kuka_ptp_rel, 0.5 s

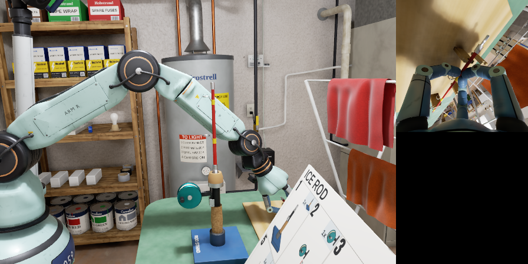R joints -4 49 78 -18 14 24, 728 31 920, 55 -3 -83, 83 -6 55, 2, tips 0 -11 132, 6 5 130, -6 5 131. Torso joints 305. Base. Camera 374 -742 1319, 11 98 -19, 99 -11 -4

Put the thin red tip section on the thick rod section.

PTP_REL {A1 -0.01, A2 -2.23, A3 0.21, A4 2.10, A5 1.92, A6 -2.17}
GRIP(0.0)
